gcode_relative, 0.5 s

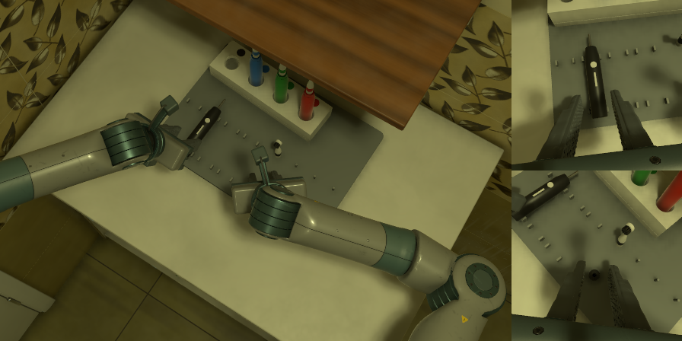R 659 -154 896, 52 5 -85, 10 -100 0, 32. L 747 5 896, 41 -28 -87, -57 -82 0, 40. Base. Camera 234 -137 2109, 34 0 -94, -1 -100 0

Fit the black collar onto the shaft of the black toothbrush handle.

T1 G91 G1 X1.8 Y0.7 Z-10.4
T2 G91 G1 X4.7 Y-3.5 Z-10.7
